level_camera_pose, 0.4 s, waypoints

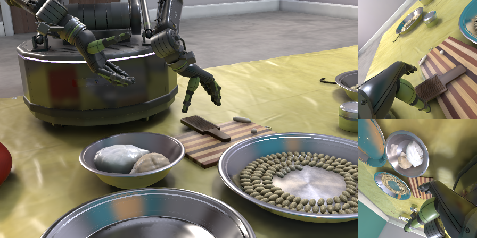R -137 226 1054, 97 1 -22, -1 100 0, 96, tips 15 -12 123, 21 106 124, 4 106 125, -13 107 122, -28 104 102. L 55 405 1215, 0 100 0, -87 0 -50, 96, tips 16 12 123, 21 -104 125, 4 -106 125, -13 -107 121, -28 -105 102. Camera 490, -1 35 94, 100 3 0
R466556514597501478499600500096t500500500i500500500m500500500r500500500l500500500 L514601554500600500413500450096t500500500i500500500m500500500r500500500l500500500

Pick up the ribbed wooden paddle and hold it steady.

L514614551501600499413501450083t499491501i500505501m500510500r500510500l500507504
